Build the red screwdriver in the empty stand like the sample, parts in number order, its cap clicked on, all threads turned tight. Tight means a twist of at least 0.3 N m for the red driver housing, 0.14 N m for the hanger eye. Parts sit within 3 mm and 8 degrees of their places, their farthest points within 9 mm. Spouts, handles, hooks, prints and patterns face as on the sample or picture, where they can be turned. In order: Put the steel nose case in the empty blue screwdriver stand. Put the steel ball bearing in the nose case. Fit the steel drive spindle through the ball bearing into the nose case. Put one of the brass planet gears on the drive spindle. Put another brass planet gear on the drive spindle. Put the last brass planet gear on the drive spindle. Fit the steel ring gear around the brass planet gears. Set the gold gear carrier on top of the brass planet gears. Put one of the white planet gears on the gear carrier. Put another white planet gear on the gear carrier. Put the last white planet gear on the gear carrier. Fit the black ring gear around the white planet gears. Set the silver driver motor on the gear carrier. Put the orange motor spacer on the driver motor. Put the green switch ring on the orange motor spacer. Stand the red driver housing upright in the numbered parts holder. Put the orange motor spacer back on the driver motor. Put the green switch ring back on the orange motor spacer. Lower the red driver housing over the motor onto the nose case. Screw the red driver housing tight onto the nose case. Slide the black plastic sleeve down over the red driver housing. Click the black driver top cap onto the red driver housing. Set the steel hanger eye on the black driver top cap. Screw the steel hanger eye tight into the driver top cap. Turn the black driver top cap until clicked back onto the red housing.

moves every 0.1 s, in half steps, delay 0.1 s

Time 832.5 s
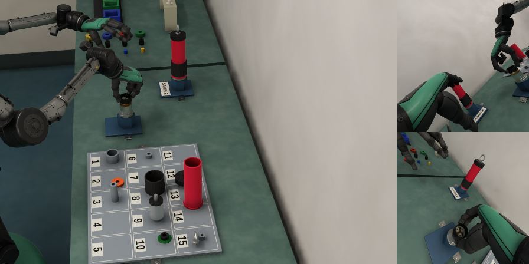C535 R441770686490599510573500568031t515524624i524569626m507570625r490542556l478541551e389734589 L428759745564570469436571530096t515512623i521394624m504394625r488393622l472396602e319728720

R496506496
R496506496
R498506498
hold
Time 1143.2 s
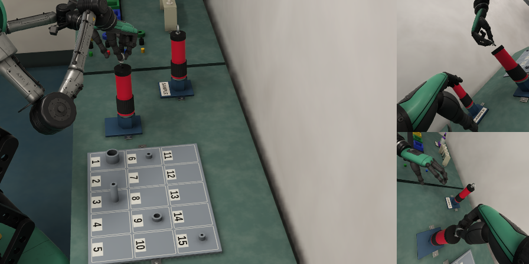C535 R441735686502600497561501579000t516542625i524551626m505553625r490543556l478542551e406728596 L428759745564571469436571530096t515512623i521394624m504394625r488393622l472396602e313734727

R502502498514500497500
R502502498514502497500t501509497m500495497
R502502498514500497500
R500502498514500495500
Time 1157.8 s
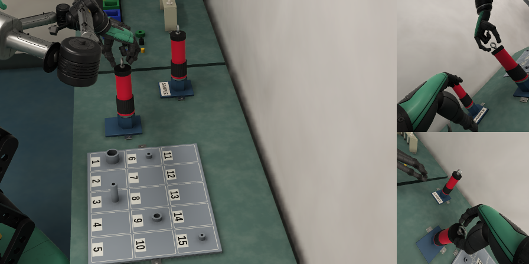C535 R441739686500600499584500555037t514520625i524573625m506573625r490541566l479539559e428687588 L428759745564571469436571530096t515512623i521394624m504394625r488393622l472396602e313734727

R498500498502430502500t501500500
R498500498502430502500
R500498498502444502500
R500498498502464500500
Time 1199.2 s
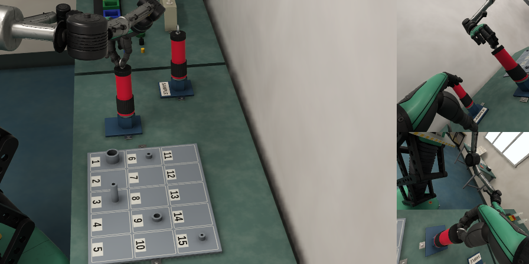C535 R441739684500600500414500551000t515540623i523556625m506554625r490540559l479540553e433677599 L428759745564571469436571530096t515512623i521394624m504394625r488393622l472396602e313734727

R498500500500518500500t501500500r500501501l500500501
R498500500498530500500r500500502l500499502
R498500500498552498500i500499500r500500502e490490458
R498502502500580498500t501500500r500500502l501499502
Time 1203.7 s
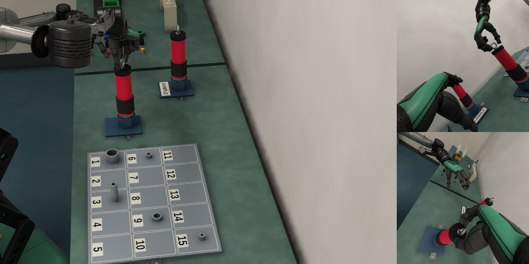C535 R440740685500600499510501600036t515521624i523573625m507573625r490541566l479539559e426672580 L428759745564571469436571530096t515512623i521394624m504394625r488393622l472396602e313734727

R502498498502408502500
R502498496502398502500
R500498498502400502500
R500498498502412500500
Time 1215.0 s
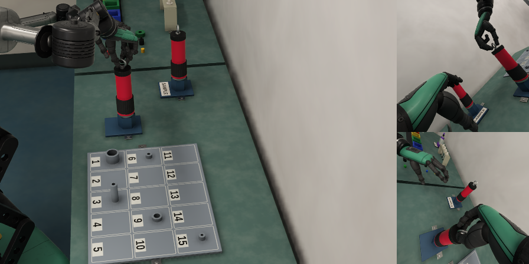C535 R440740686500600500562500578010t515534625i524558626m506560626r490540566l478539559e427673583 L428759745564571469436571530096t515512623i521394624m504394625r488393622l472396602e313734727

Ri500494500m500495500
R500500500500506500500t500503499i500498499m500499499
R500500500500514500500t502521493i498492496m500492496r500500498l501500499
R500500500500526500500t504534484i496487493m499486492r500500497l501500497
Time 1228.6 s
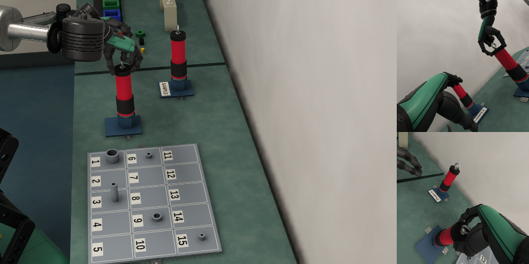C535 R442746686501600500591499542043t514514625i525572626m506573625r490543555l478542551e431675592 L428759745564571469436571530096t515512623i521394624m504394625r488393622l472396602e313735727

Rt500509499i499495499m499496499
R500500500t499500500i499500500m499500500
R500502498t500499500i500501500m500501500
Rt500499500i500502500m500502500
Rt500499500i500502500m500502500
Rt500496500i499506500m500505500r500499501l500499501
R500500500t500494500i499512500m500510500r500497503
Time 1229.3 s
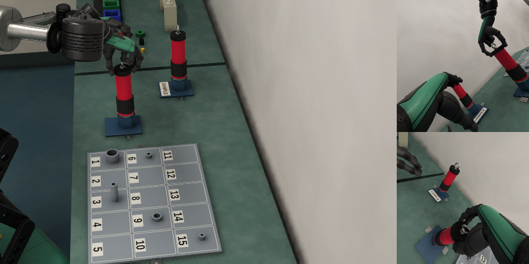C535 R442746685500600500591500542050t514511625i525576626m505576625r490543555l478542551e431675592 L428759745564571469436571530096t515512623i521394624m504394625r488393622l472396602e313735727

Rm501509500r500499505l501498505
Rt501499500i500505500r500499504l501499504
Rt501502500i500500499m501501500r500499508l501499507
Rt501505500i500499500m500498500r500499505l500500504
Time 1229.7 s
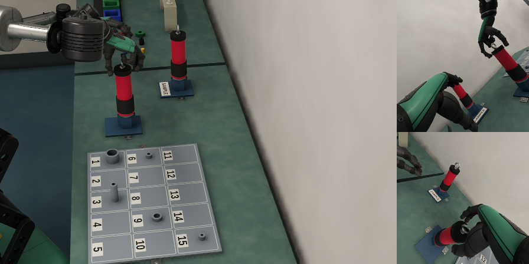C535 R442746685500600500591500542065t515507625i524587626m506586625r490541561l479540555e431675592 L428759745564571469436571530096t515512623i521394624m504394625r488393622l472396602e313735727

Rt500501500m500499500r500500504l500500503
hold
Rm500501500
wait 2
R500478500
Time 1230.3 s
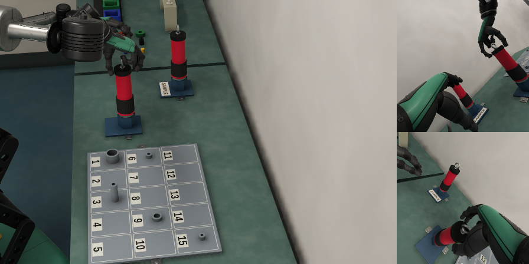C535 R442746685500600500591500542062t515508625i524586626m506585625r490541566l479539559e431675592 L428759745564571469436571530096t515512623i521394624m504394625r488393622l472396602e313735727

R500454500
R500434500
R500424498
R502416488e491474480
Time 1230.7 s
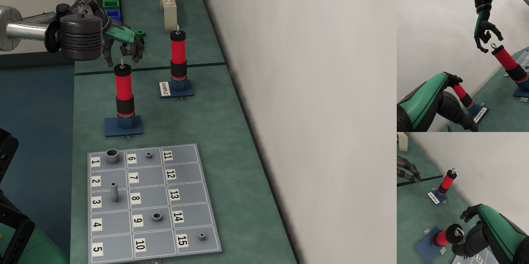C535 R442736685500600500591499542062t515508625i524586626m506585625r490541566l479539559e431673591 L428759745564571469436571530096t515512623i521394624m504394625r488393622l472396602e313735727

R503416472e487474460
R506436442e473486433
R505462414
R508476402
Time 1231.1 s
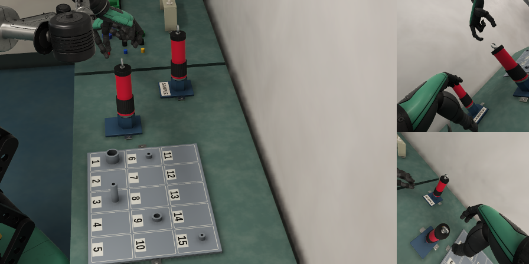C535 R442722677501600500591499542062t515508625i524586626m506585625r490541566l479539559e427669583 L428760745564571469436571530096t515512623i521394624m504394625r488393622l472396602e313734727

R508484402
R507490422
R504492446
R501496474
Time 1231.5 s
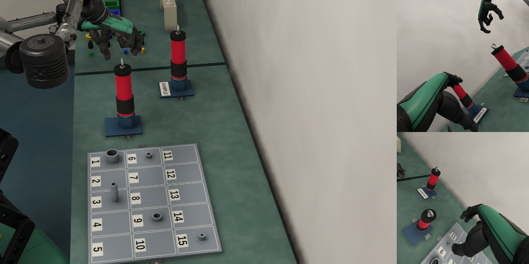C535 R444719659501600501591499542062t515508625i524586626m506585625r490541566l479539560e415673564 L428759745564571469436571530096t515512623i521394624m504394625r488393622l472396602e313734727

hold
R502500500
hold
hold
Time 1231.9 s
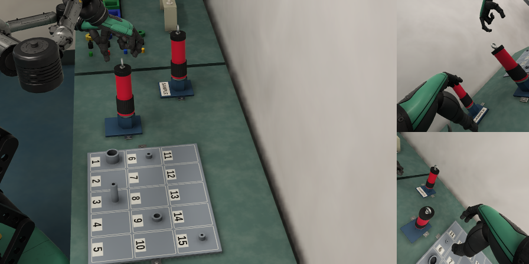C535 R444718657500600500591500542062t515508625i524586626m506585625r490541566l479539559e412674560 L428759745564571469436571530096t515512623i521394624m504394625r488393622l472396602e313734727

hold
hold
hold
hold
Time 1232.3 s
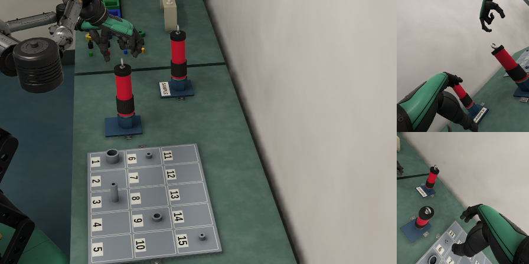C535 R444718657500600500591500542062t515508625i524586626m506585625r490541566l479539559e412674561 L428759745564571469436571530096t515512623i521394624m504394625r488393622l472396602e313734727

hold
hold
hold
hold
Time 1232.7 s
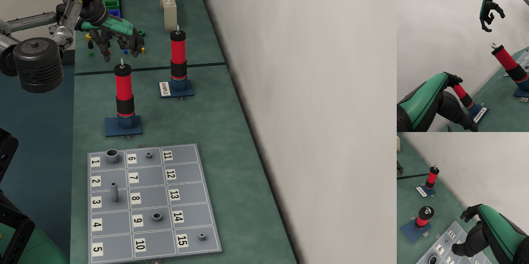C535 R444718657500600500591500542062t515508625i524586626m506585625r490541566l479539559e412674561 L428759745564571469436571530096t515512623i521394624m504394625r488393622l472396602e313734727

done
